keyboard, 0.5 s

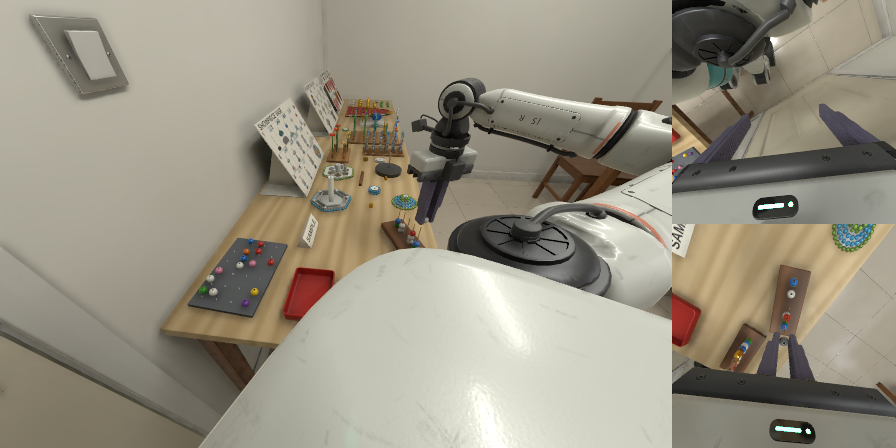R 218 345 446, 0 100 -1, 95 0 32, 17. L -251 196 -269, 0 100 0, -50 0 -87, 128. Base. Head -60 39. Camera 486, 0 63 77, 100 0 0

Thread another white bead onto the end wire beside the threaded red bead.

R> a1 f27 w4 x3
